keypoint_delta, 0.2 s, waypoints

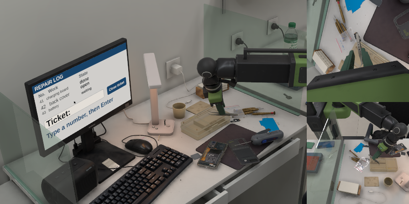R 220 938 1580, 26 89 37, -7 40 -91, 24. Camera 1010, -3 49 87, 100 5 0

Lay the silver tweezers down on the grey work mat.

R511492480488480530489491536
